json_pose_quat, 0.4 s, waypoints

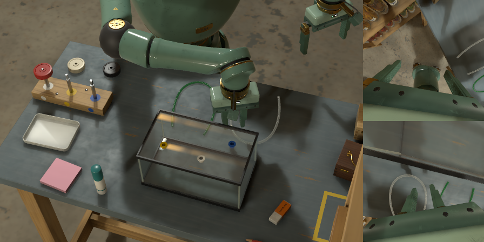R 628 -146 52, -1 0 -100, -31 -95 1, 32. L 547 163 124, 0 0 -100, 0 -100 0, 110. Camera 1459 -608 1245, -59 23 -78, 42 90 -6
{"right": {"position": [0.628, -0.146, 0.052], "rotation": [0.002, 0.988, -0.155, -0.003], "gripper": 0.032}, "left": {"position": [0.547, 0.163, 0.124], "rotation": [0.000, -1.000, 0.000, 0.001], "gripper": 0.110}}

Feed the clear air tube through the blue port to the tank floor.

{"right": {"position": [0.627, -0.145, 0.009], "rotation": [0.002, 0.989, -0.151, -0.002]}}
